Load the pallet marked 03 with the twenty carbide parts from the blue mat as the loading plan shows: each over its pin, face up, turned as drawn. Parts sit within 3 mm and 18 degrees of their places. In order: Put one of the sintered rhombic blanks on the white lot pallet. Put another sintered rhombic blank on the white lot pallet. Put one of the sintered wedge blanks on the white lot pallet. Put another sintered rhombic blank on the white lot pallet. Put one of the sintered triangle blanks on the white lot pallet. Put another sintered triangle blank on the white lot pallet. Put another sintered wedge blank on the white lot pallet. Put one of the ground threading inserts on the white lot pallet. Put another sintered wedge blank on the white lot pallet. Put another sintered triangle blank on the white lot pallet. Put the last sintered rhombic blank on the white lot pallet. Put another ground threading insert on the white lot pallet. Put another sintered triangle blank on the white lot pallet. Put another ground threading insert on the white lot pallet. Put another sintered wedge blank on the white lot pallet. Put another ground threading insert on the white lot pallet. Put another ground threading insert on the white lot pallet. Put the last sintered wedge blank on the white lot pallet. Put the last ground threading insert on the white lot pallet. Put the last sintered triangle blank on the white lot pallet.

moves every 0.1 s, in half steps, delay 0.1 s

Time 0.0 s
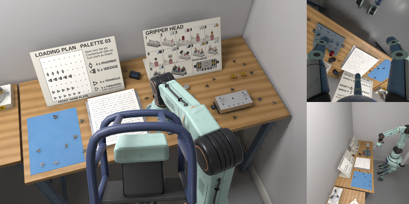C556 R507784410500600499405500470142t500418647i571541647m429541647e540693336

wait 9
R500502500t500501500i499500500m501500500
R498508498500502500500t500512500i490494500m510494500
R494518496500506500500
R486534493500512500500t500510499i491495499m509495499
R480552491500518500500t500507499i491495499m509495499
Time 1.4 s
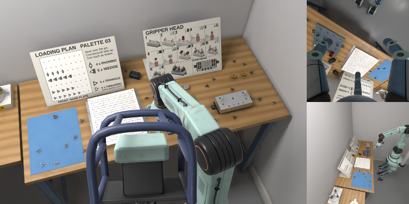C556 R506785410500600499404500472128t500428647i562536647m438536647e539693336

R473576487500528500500t500506500i490495500m510495500
R465598482500536500500t500505500i490494500m510494500
R459608478500538502500t500506500i489494500m511494500
R459606478502538502500t500507500i490494500m510494500
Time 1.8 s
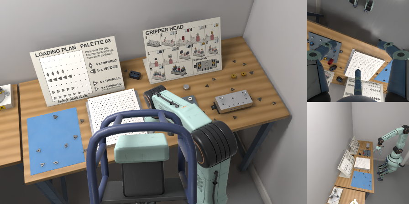C556 R500802407501600499400501492106t500436647i552530647m448530647e536694343

R463602480502536502500t500508500i490494500m510494500
R469590483502532502500t500509500i490494495m510494495
R476564489500524502500t500509500i490494492m510494492
R486540491500514500500t500509500i488493487m512493487
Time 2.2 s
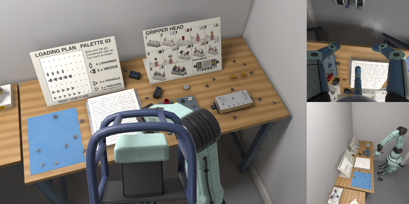C556 R492826402501600500402501521076t500447646i537521644m463521644e525699357

R494518496t500511496i489494490m511494490
Rt500512492i490494494m510494494
R500500500500500502500t500512489i491495498m509495498
Rt500513490i495497500m505497500
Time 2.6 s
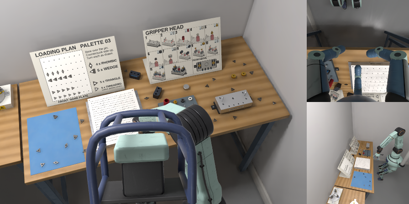C556 R491829401501600500403501525050t500459643i525515633m475515633e524699358

Rt500510494i497498500m503498500
Rt500507497
Rt500505499 B503503500
Rt500504500 B509509500
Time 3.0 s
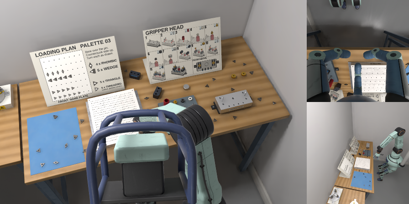C556 R491829401500600500403500525033t500473633i520511633m480511633e524699358

Rt500494502i498499499m502499499 B517515500
Rt500502500i499500500m501500500 B523522500
B528527500
B532530500
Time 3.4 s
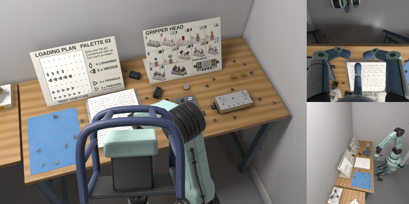C556 R483829405500600500403500525031t500472634i519511632m481511632e517699362

B535533500
Rt500501500 B536534500
B536533500
B534531500
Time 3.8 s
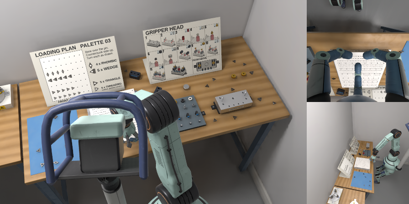C556 R462829417500600500403500525028t500478633i519511633m481511633e494699375

B531529501
B526525501
B521520500
B514514500
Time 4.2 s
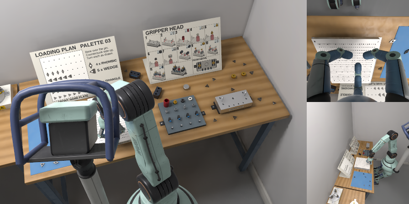C556 R448829425500600500403500524028t500478633i519511633m481511633e482699381

B508507500
hold
hold
hold
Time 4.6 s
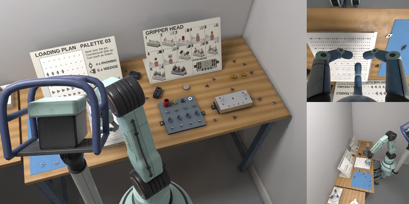C556 R443829428500600500403500525028t500478633i519511633m481511633e477699384

hold
hold
hold
hold
